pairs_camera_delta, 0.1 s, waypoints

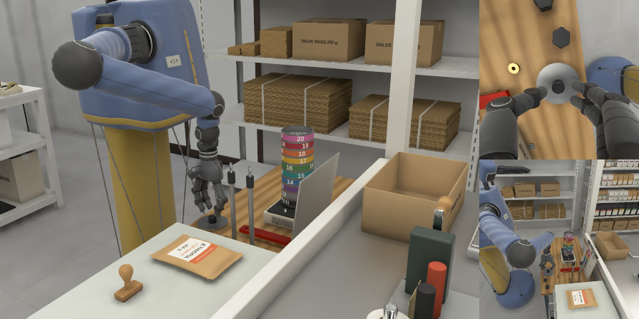R -95 160 1633, 3 93 36, -65 -26 72, 41, tips 0 -32 176, 15 31 178, -15 31 178. Base. Camera 1556, -4 -93 -36

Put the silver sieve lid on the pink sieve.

position x=+5 y=+18 z=+5 rotation rx=+0.0 ry=+0.0 rz=-0.1 grip=+1 thumb thumb_x=+0 thumb_y=+0 thumb_z=+0 index index_x=+0 index_y=+0 index_z=+0 middle middle_x=+0 middle_y=+0 middle_z=+0 | base forward=-1 left=+0 turn_left=+0.0
